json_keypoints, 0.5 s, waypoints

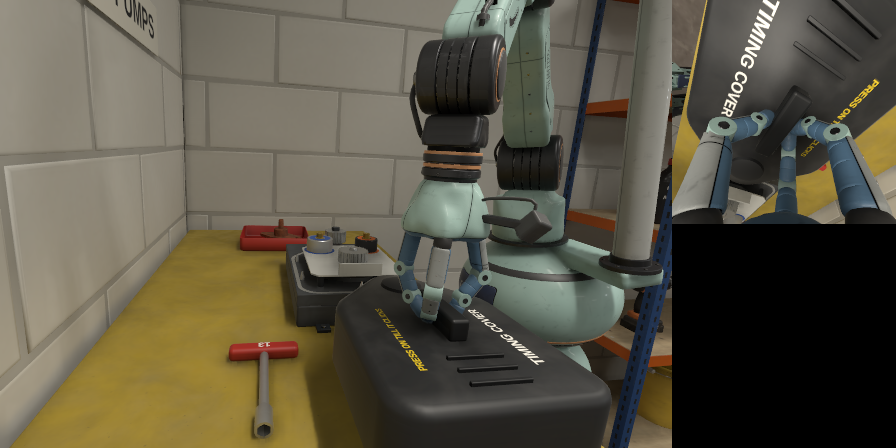R 357 377 982, 0 0 -100, 100 4 0, 14, tips 0 -20 146, 5 11 142, -7 11 143. Base. Camera 547 748 1161, -18 -96 -21, -98 17 5
{"arm": {"points": [357.3, 376.4, 1102.2, 340.1, 376.0, 982.2, 374.1, 377.5, 982.2], "thumb": [0.0, -20.3, 146.2], "index": [5.0, 10.9, 142.4], "middle": [-6.7, 10.8, 142.6]}, "base": [0.0, 0.0, 0.000]}

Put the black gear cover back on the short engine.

{"arm": {"points": [358.9, 347.5, 1197.6, 335.9, 346.8, 1077.6, 381.4, 348.9, 1077.5], "thumb": [0.0, 17.9, 120.1], "index": [-11.0, -19.4, 120.3], "middle": [10.3, -19.2, 120.6]}}
